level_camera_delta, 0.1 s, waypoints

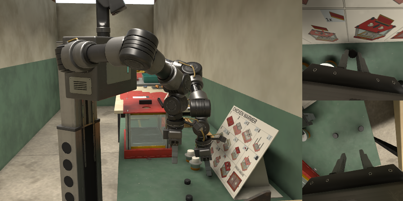R 91 423 1000, 0 100 0, -10 0 -100, 41. L 253 546 1139, 20 98 -3, -16 0 -99, 25. Base. Camera 566, 0 20 98, 100 0 0

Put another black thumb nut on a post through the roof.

R500499500 L499429524500483501476 B501500500
